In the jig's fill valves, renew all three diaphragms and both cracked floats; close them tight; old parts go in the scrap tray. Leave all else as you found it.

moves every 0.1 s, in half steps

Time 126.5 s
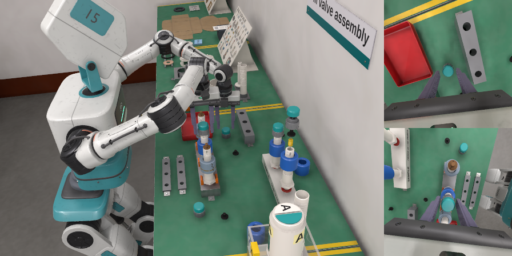C535 R493701528500600500400500506050e471632457 L517737585500600500599500489052e457648625

R500500500500608500500
R500498500500608500500
R500500500500608500500
R500500500500606500500
R500500500501606498500e483470507
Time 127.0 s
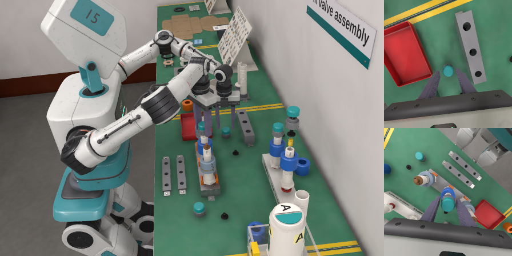C535 R493701528500600500454500589050e467626458 L517737585500600500599500489052e457648625

R500500500501608498500
R500500500500608500500
R500500500500606500500
R500500500500606500500e477470516
R498500499500608500500
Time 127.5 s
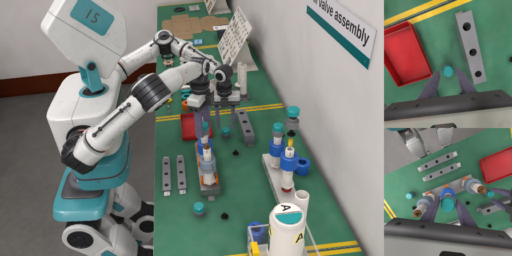C535 R493701528500600500553500585050e462618462 L517737585500600500599500489052e457648625

R500498500500608500500
R500500500500606500500
R500500500500606500500
R500500500500600500500
R500500500500562500500
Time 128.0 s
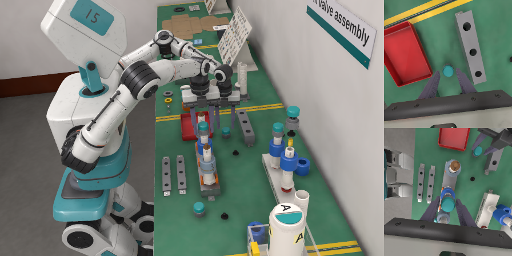C535 R493701528500600500600500505050e455611467 L517737585500600500599500489052e457648625

R500500500
hold
R500500500500500500484
hold
hold
hold
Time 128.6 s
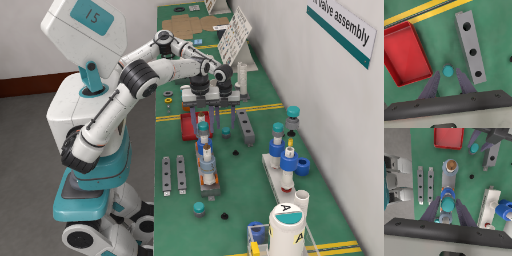C535 R493701528500600500600500501042e455610468 L517737585500600500599500489052e457648625

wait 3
R500500500500500500492
hold
hold
R500500500500454500500
R500500500500408500500
R500500500500394500500e523524477
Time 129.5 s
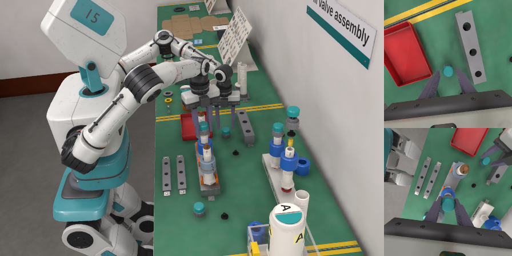C535 R493701528500600500590500544039e457613465 L517737585500600500599500489052e457648625

R500500500500392500500
R500500500500392500500
R500500500500392500500
R500500500500392500500
R500500500500394500500e518524488
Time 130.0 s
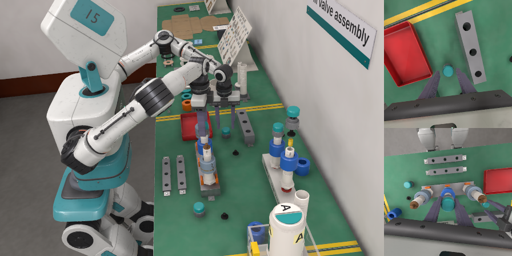C535 R493700528500600500507500600039e464621460 L517737585500600500599500489052e457648625

R500500500500394500500
R500500500500392500500
R501500498500392500500
R501500498500394500500e513522495
R500500500498394499500
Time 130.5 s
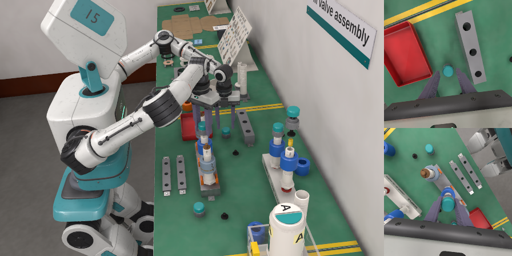C535 R493700528500600501418500558039e468628457 L517737585500600500599500489052e457648625

R500500500498392499500
R500500500500392500500
R501500498500392500500
R500500500498392499500e508516498
R500500500498392499500
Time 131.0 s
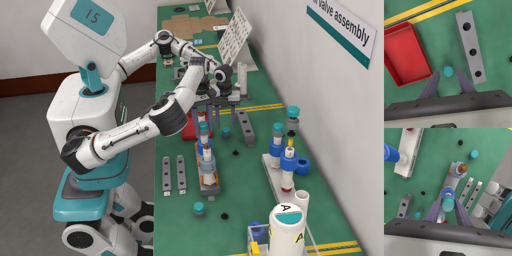C535 R493700528500600500405500468039e472634456 L517737585500600500599500489052e457648625

R502500501500392500500
R502500501500394500500
R500500500501394498500
R500500500501392498500e504512498
R500500500500392500500
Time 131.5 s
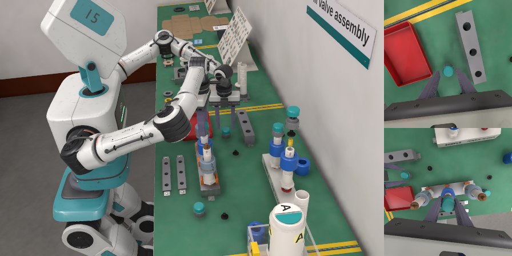C535 R493700528500600500489500401039e474639456 L517737585500600500599500489052e457648625

R502500501500392500500
R500500500500392500500
R499500502500392500500
R499500502500392500500
R500500500500400500511e503508499
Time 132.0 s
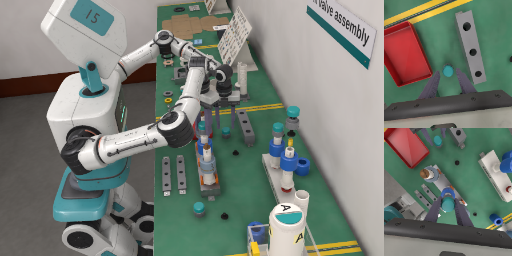C535 R493700528500600500579500439039e476645456 L517737585500600500599500489052e457648625

R500500500500440500500
R500500500500480500500
hold
R500500500500508500500
R500500500500546500500
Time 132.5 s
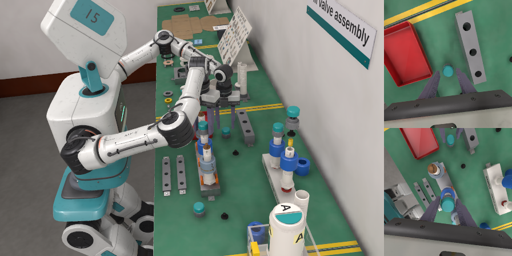C535 R493700528500600500585500448050e476645456 L517737585500600500599500489052e457648625

R500500500500586500500
R500500500500604500500
R500500500500608500500
R500500500500608500500e492480497
R500500500501608498500
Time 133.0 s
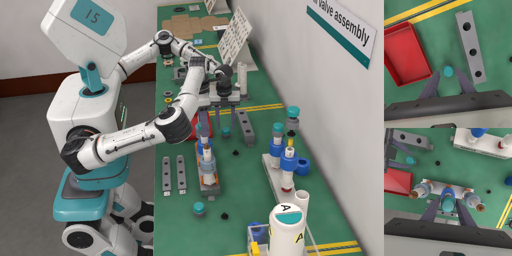C535 R493700528500600500503500400050e475641456 L517737585500600500599500489052e457648625

R500498500501608498500
R500500500502608501500
R500500500502606501500
R500500500500606500500e490476500
R499500502500608500500
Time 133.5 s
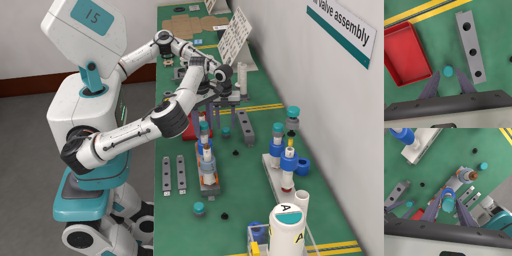C535 R493700528500600500415500447050e473636456 L517737585500600500599500489052e457648625

R500500500500608500500
R501500498500606500500
R500500500500606500500e487476501
R500498500501608498500
R500500500501608498500
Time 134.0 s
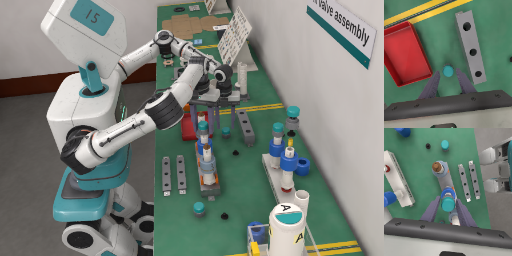C535 R493700528500600500407500536050e470630457 L517737585500600500599500489052e457648625

R500500500502606501500
R500500500502606501500e483472507
R500500500500608500500
R500500500500608500500
R500500500500608500500
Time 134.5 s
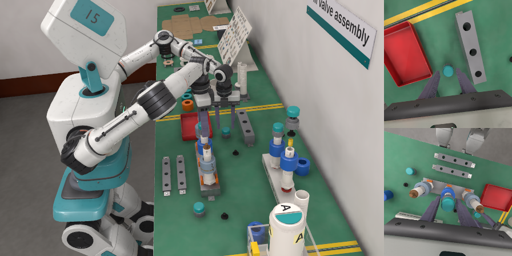C535 R494700528500600500494500600050e465623459 L517737585500600500599500489052e457648625

R500500500500606500500
R500500500500606500500
R500500500500608500500e477470518
R500500500500608500500
R500498500500606500500
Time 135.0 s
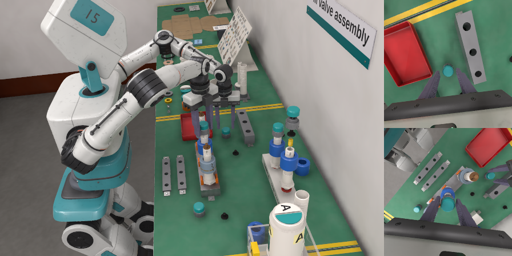C535 R493700528500600500583500556050e460615463 L517737585500600500599500489052e457648625

R500500500500606500500
R500500500500600500500
R498500499500562500500
hold
hold
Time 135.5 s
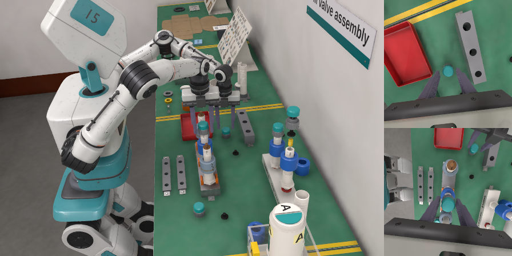C535 R493700528500600500600500501050e455611467 L517737585500600500599500489052e457648625

R500500500500498500484
hold
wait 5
R500500500500500500492
hold
hold
